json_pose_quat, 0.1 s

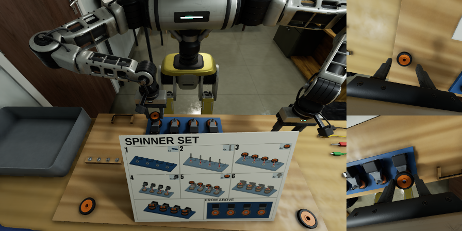R 302 -142 87, 0 0 -100, 0 -100 0, 49. L 360 359 65, 1 0 -100, 0 -100 0, 64. Base. Camera 701 -24 593, -62 -6 -78, -5 100 -4
{"right": {"position": [0.302, -0.142, 0.087], "rotation": [0.002, 1.000, 0.000, 0.002], "gripper": 0.049}, "left": {"position": [0.360, 0.359, 0.065], "rotation": [0.000, -1.000, 0.000, -0.003], "gripper": 0.064}, "base": [0.000, 0.000, 0.000]}

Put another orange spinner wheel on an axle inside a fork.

{"right": {"position": [0.302, -0.142, 0.082], "gripper": 0.040}, "left": {"position": [0.359, 0.358, 0.049], "rotation": [0.003, -1.000, 0.000, -0.001]}}
